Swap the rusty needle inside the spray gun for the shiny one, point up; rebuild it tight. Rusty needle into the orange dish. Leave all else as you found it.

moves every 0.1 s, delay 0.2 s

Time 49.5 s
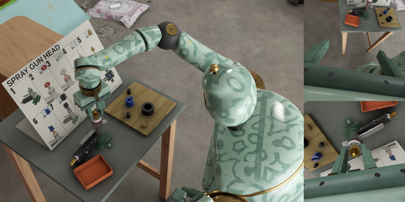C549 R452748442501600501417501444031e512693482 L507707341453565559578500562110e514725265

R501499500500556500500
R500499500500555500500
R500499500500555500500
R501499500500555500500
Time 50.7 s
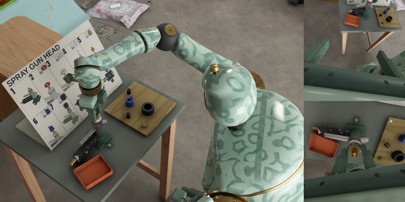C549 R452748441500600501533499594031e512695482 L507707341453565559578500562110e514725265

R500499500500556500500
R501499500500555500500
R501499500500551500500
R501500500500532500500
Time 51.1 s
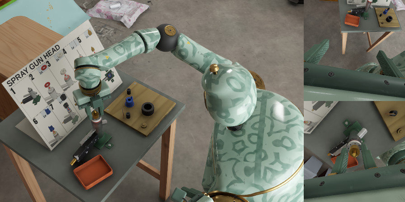C549 R452748442500600500592500539031e512696483 L507707341453565559578500562110e514725265

hold
hold
R500499500500500500480
hold
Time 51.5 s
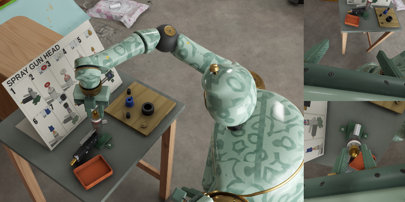C549 R452749442500600501600500491031e511697484 L507707341453565559578500562110e514725265

R501499500
hold
R501499500500496500500
R501499500500477500500
R501499500500456500500
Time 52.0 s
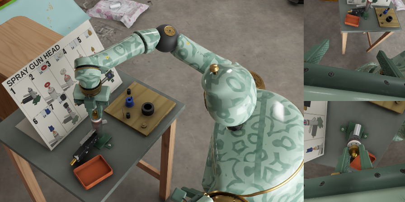C549 R452748442500600500600500491021e511697483 L507707341453565559578500562110e514725265

R501499500500446500500
R501499500500445500500
R501499500500444500500
R501499500500444500500
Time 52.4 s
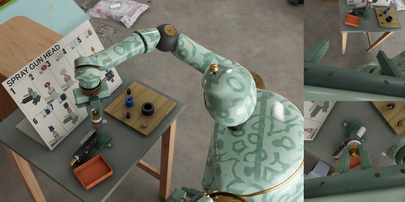C549 R452748442500600500590500544021e512696483 L507707341453565559578500562110e514725265

R501499500500444500500
R501499500500445500500
R501499500500445500500
R501499500500444500500
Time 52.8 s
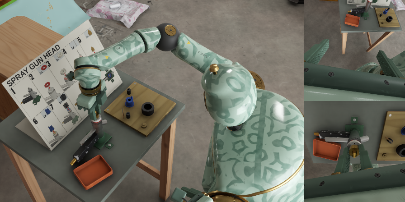C549 R452748442500600501527499596021e512695483 L507707341453565559578500562110e514725265

R501499500500444500500
R501499500500444500500
R501499500500445500500
R501499500500444500500
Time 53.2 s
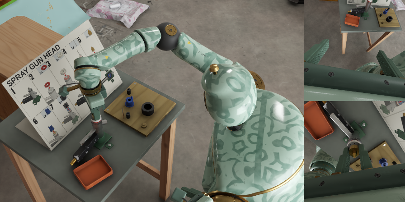C549 R452748442500600501447500585021e512694482 L507707341453565559578500562110e514725265

R501499500500444500500
R501499500500444500500
R501499500500445500500
R501499500500445500500
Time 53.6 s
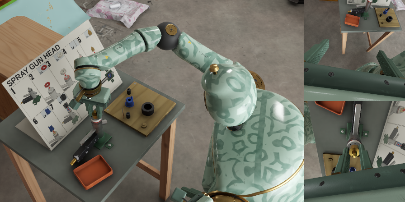C549 R452748442500600501401500517021e512693482 L507707341453565559578500562110e514725265

R501499500500444500500
R501499500500444500500
R501499500500445500500
R501499500500448500500
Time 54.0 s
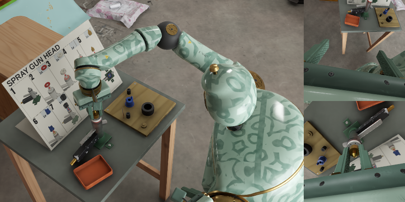C549 R452748442500600501421501438021e513693482 L507707341453565559578500562110e514725265

R501499500500467500500
R501499500500488500500
hold
hold
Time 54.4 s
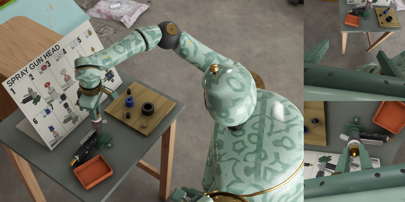C549 R452748442500600501479501402021e513692482 L507707341453565559578500562110e514725265

R501499500500500500510
hold
hold
hold
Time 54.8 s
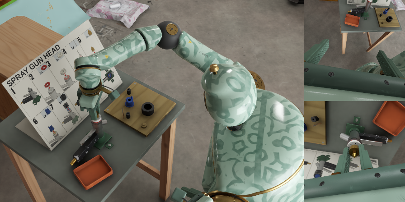C549 R452748442500600501481501402029e513692482 L507707341453565559578500562110e514725265

R500500500500504500500
R500500500500524500500
R501500500500544500500
R501499500500553500500
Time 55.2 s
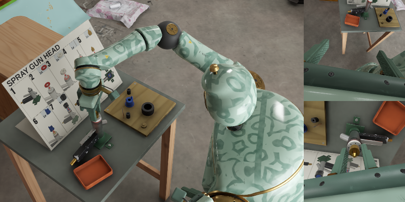C549 R452748442500600501474501403031e513692481 L507707341453565559578500562110e514725265

R501499500500556500500
R500499500500556500500
R500500500500556500500
R501500500500555500500
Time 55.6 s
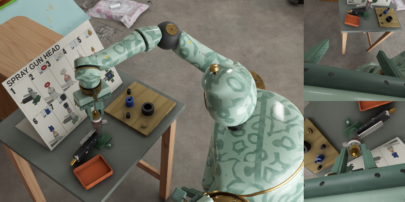C549 R452748442500600501413501451031e513693482 L507707341453565559578500562110e514725265

R501499500500556500500
R501499500500556500500
R500499500500556501500
R500499500500555501500
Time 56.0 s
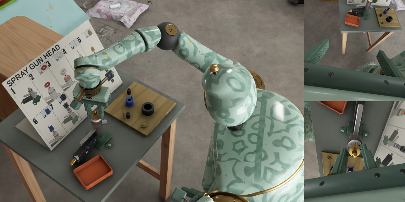C549 R452748442501600501405501532031e512693482 L507707341453565559578500562110e514725265

R501499500500555500500
R501500500500555500500
R500500500500556500500
R501499500500556500500
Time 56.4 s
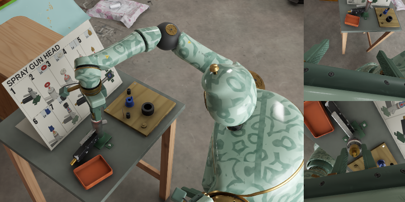C549 R452748441500600501460500592031e512694482 L507707341453565559578500562110e514725265

R501499500500555500500
R501500500500555500500
R500500500500556500500
R500499500500556500500
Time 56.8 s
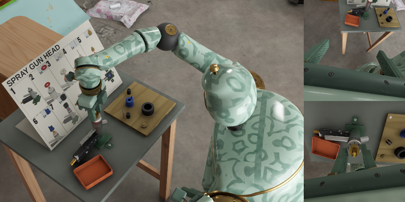C549 R452748441500600500541499591031e512695483 L507707341453565559578500562110e514725265

R501499500500555500500
R501499500500556500500
R501499500500552500500
R500500500500533500500
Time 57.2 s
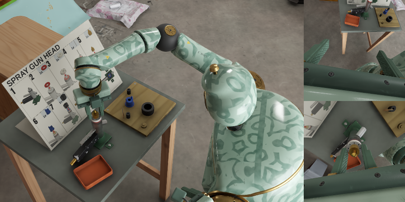C549 R452748441500600501595500530031e512696483 L507707341453565559578500562110e514725265

hold
hold
R501499500500500500479
hold
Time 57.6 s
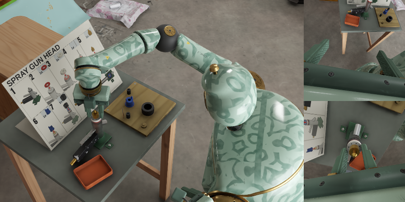C549 R452748441500600501600500491031e511697483 L507707341453565559578500562110e514725265

hold
hold
R501499500500496500500
R501499500500476500500
R501499500500456500500
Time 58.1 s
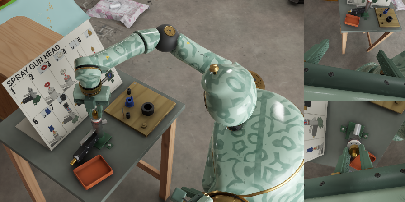C549 R452748441500600501600500490022e511697483 L507707341453565559578500562110e514725265

R501499500500447500500
R501499500500444500500
R501499500500444500500
R501499500500445500500
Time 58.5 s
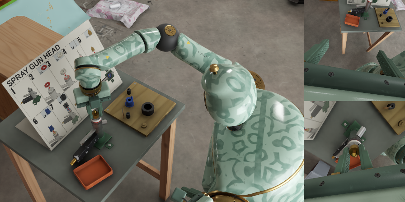C549 R452748441500600501590500544022e512696483 L507707341453565559578500562110e514725265

R501499500500444500500
R501499500500444500500
R501499500500445500500
R501499500500444500500
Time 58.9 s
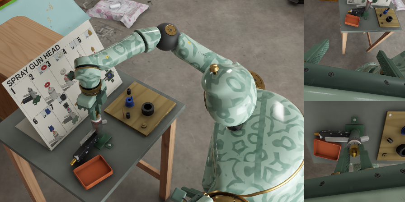C549 R452748442500600500527500596022e512695483 L507707341453565559578500562110e514725265

R501499500500444500500
R501499500500445500500
R501499500500444500500
R501499500500444500500
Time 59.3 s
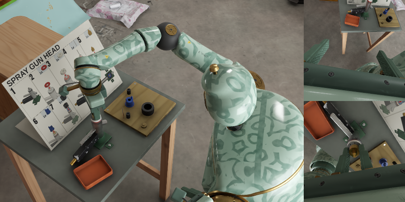C549 R452748442500600500447500585022e512694482 L507707341453565559578500562110e514725265

R501499500500444500500
R501499500500444500500
R501499500500445500500
R501499500500445500500
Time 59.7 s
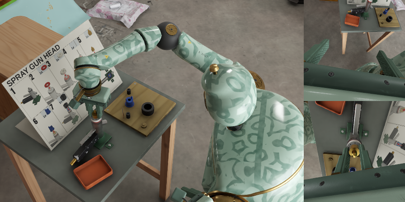C549 R452748442501600501401500517022e512693482 L507707341453565559578500562110e514725265

R501499500500444500500
R501499500500444500500
R501500500499444500500
R501500500499448500500
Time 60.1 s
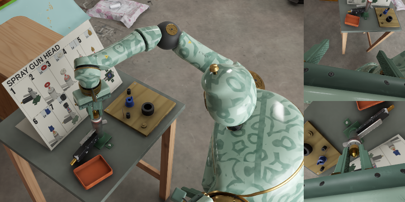C549 R452748442500600501421501438022e513692481 L507707341453565559578500562110e514725265

R501500500500468500500
hold
hold
R501500500500500500500
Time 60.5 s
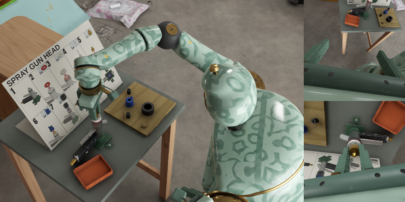C549 R452748442500600501479501402022e513692481 L507707341453565559578500562110e514725265

R501500500500500500510
R501500500500500500509
hold
hold
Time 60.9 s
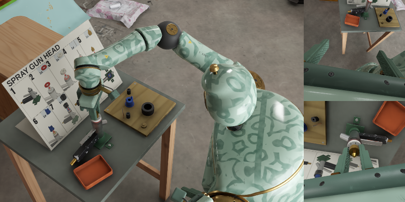C549 R452748442500600501480501402032e513692481 L507707341453565559578500562110e514725265

R501499500500504500500
R501499500500523500500
R500499500500544500500
R500499500500553500500
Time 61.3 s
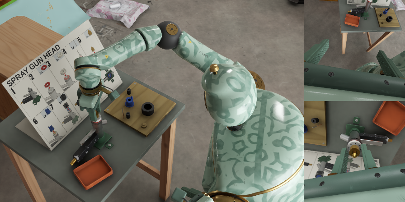C549 R452748442500600501473501404031e513692481 L507707341453565559578500562110e514725265

R501499500500555500500
R501499500500556500500
R501500500500556500500
R500500500500556500500
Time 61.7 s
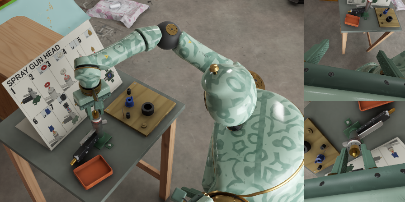C549 R452748442501600501413501451031e513693482 L507707341453565559578500562110e514725265

R500499500500556500500
R501499500500556500500
R501499500500555500500
R500499500500555500500
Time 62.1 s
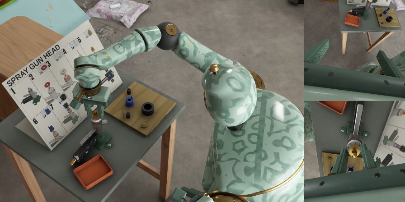C549 R452748442501600500405501532031e512693482 L507707341453565559578500562110e514725265

R500499500500556500500
R501500500501556500500
R501500500501556500500
R501499500500555500500
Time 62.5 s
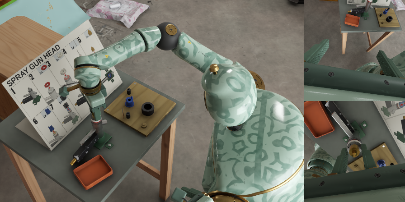C549 R452748442500600500461500592031e512694482 L507707341453565559578500562110e514725265

R500499500500555500500
R500500500500556500500
R501500500500556500500
R501499500500556500500
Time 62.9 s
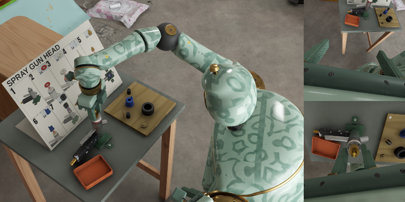C549 R452748442500600500542499591031e512695483 L507707341453565559578500562110e514725265

R501499500500555500500
R500499500500555500500
R500500500500552500500
R501500500500533500500
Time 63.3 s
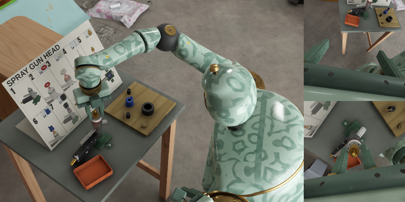C549 R452748441500600500595500530031e512696483 L507707341453565559578500562110e514725265

hold
hold
R500499500500500500480
hold
